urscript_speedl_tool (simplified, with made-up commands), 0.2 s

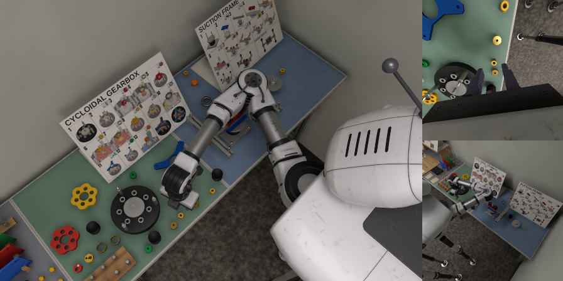R -83 1116 334, 0 100 0, 88 0 -47, 40. Base. Camera 1227, 1 89 45, 100 -1 0

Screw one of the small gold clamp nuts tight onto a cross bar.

speedl(in_tool([-0.155, -0.005, 0.074, 0.03, 0.00, -0.64]), a=5)
rq_move(163)
set_base([0.000, 0.000, 0.00])
